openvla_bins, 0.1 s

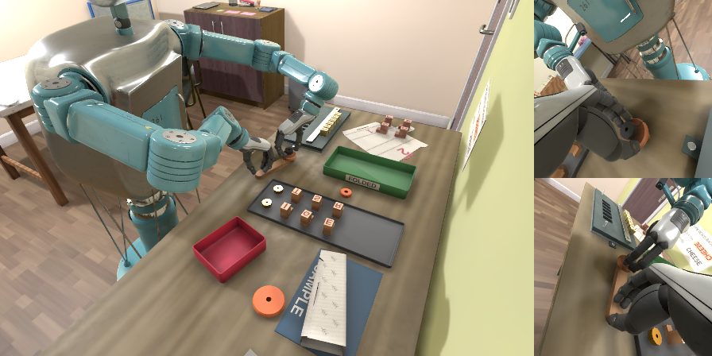R -25 -29 979, 5 77 63, 90 -31 31, 18, tips 15 30 125, 24 63 125, 7 63 125. L 73 -91 1029, 3 78 62, 87 -33 37, 34, tips 15 -23 124, 24 -72 126, 6 -71 125. Base. Camera 623, -3 -78 -63

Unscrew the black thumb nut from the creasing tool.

128 128 128 128 128 128 55 128 128 128 128 128 128 128 128 128 128 127 127 130 153 147 73 128 124 128 128 131 128 128 131 128 128 128 128
